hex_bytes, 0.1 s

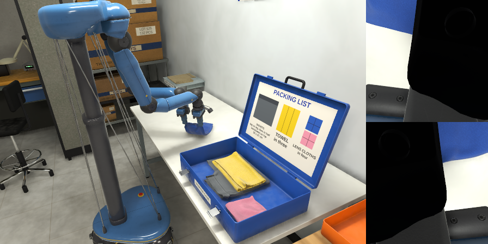R 64 741 1495, 8 98 17, 42 -18 89, 2. L -40 741 1545, 8 98 17, -42 19 -89, 2. Base. Camera 850, -3 43 90, 100 7 0

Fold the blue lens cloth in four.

7FF77986882B7F77FEF838008848677CF7FE7FFF70800800800
